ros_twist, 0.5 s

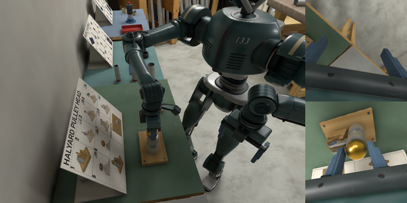R 485 -15 149, 0 -1 -100, 56 83 -1, 47. L 350 248 214, -1 -1 -100, 0 100 -1, 110. Base. Camera 773 333 746, -46 -55 -69, -75 66 -2

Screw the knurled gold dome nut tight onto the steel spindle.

right_twist: {linear: {x: 0.000, y: -0.001, z: 0.000}, angular: {x: 0.01, y: 0.01, z: 1.95}}
right_gripper: {position: 0.047}
left_twist: {linear: {x: 0.000, y: 0.000, z: 0.000}, angular: {x: 0.00, y: 0.00, z: 0.00}}
left_gripper: {position: 0.110}
cmd_vel: {linear: {x: 0.000, y: 0.000}, angular: {z: 0.000}}
